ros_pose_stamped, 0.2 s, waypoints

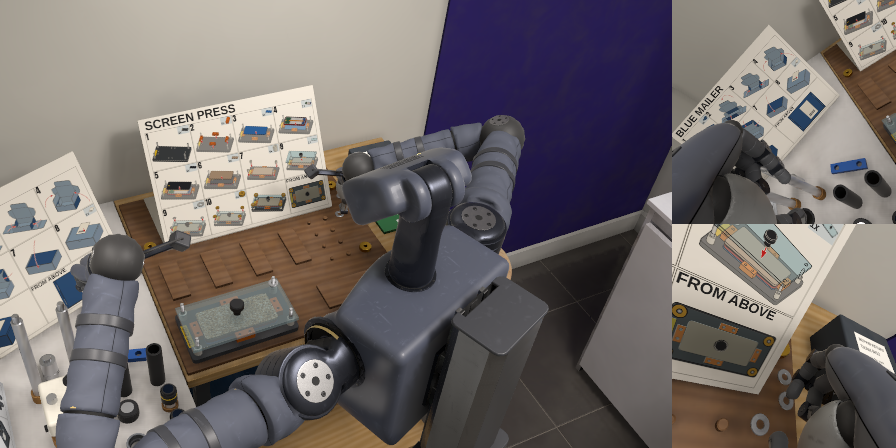R 501 -381 45, 0 0 -100, 72 -70 0, 19, tips 17 23 106, 17 71 108, 6 44 74, -10 40 66, -21 39 60. L 400 310 321, 0 0 -100, -97 25 0, 14, tips 15 -27 124, 15 -67 125, 6 -43 74, -10 -40 66, -21 -39 60. Base. Camera -383 739 1311, 46 -57 -68, -73 -67 7
right_pose: {position: {x: 0.5006, y: -0.3814, z: 0.0451}, orientation: {x: 0.921, y: 0.389, z: 0.001, w: 0.000}}
right_gripper: {position: 0.0189}
right_thumb: {thumb_x: 0.0169, thumb_y: 0.0234, thumb_z: 0.1063}
right_index: {index_x: 0.0169, index_y: 0.0710, index_z: 0.1077}
right_middle: {middle_x: 0.0063, middle_y: 0.0437, middle_z: 0.0744}
right_ring: {ring_x: -0.0096, ring_y: 0.0400, ring_z: 0.0663}
right_little: {little_x: -0.0215, little_y: 0.0388, little_z: 0.0599}
left_pose: {position: {x: 0.4000, y: 0.3102, z: 0.3210}, orientation: {x: 0.611, y: -0.792, z: -0.001, w: 0.002}}
left_gripper: {position: 0.0137}
left_thumb: {thumb_x: 0.0150, thumb_y: -0.0266, thumb_z: 0.1241}
left_index: {index_x: 0.0150, index_y: -0.0673, index_z: 0.1254}
left_middle: {middle_x: 0.0059, middle_y: -0.0433, middle_z: 0.0737}
left_ring: {ring_x: -0.0101, ring_y: -0.0404, ring_z: 0.0660}
left_little: {little_x: -0.0213, little_y: -0.0388, little_z: 0.0598}
base: {forward: 0.0000, left: 0.0000, turn_left: 0.000}

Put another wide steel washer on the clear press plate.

right_pose: {position: {x: 0.5020, y: -0.3800, z: 0.0111}, orientation: {x: 0.920, y: 0.391, z: -0.002, w: -0.001}}
right_gripper: {position: 0.0191}
right_thumb: {thumb_x: 0.0159, thumb_y: 0.0227, thumb_z: 0.1072}
right_middle: {middle_x: 0.0063, middle_y: 0.0437, middle_z: 0.0745}
right_ring: {ring_x: -0.0097, ring_y: 0.0403, ring_z: 0.0654}
right_little: {little_x: -0.0213, little_y: 0.0388, little_z: 0.0600}
left_pose: {position: {x: 0.4004, y: 0.3100, z: 0.3209}, orientation: {x: 0.608, y: -0.794, z: -0.001, w: 0.003}}
left_thumb: {thumb_x: 0.0152, thumb_y: -0.0265, thumb_z: 0.1242}
left_index: {index_x: 0.0148, index_y: -0.0670, index_z: 0.1254}
left_middle: {middle_x: 0.0058, middle_y: -0.0432, middle_z: 0.0732}
left_little: {little_x: -0.0205, little_y: -0.0389, little_z: 0.0593}
